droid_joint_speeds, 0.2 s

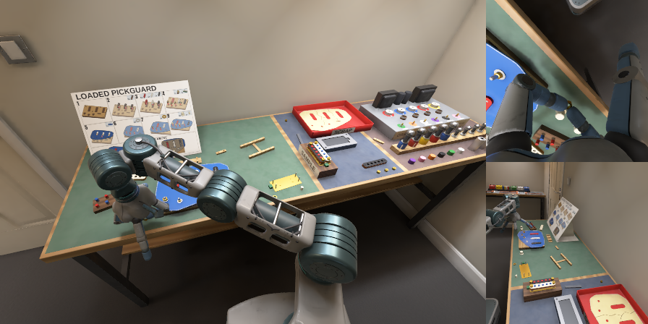R joints 15 -81 68 16 -63 96 24, 388 446 21, 11 3 -99, -26 97 0, 6, tips 0 -12 127, 115 0 146, 0 13 127, -124 0 138. Torso joints 440. Base. Head -3 44. Camera 22 159 616, 72 -3 -69, -5 -100 0

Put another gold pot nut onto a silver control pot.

[-0.38, 0.46, -0.86, 0.86, 0.08, -0.10, -0.67, 1.00, 0.000, 0.000, 0.000, 0.000, 0.000, 0.000, 0.000, 0.000, 0.000, 0.000, 0.000, 0.000, 0.000, 0.000, 0.000, 0.00, 0.00, 0.00]
